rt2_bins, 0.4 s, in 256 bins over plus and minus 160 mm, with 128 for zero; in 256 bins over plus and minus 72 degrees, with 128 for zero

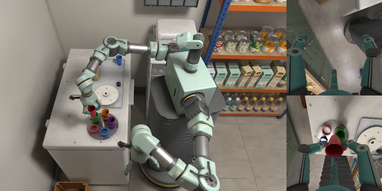R 566 -38 188, 0 0 -100, -61 -79 0, 40, tips 0 -28 146, 24 14 146, -24 14 146. L 359 363 289, 0 0 -100, 0 -100 0, 142, tips 0 82 147, 71 -41 147, -71 -41 147. Base. Camera 456 731 1275, -15 -59 -79, -98 21 3

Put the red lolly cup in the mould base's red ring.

0 135 150 86 127 128 130 211 128 128 128 129 129 129 128 128 128 128 128 128 128 128 128 0 128 128 128 128 128 128 128 128 128 128 128 128
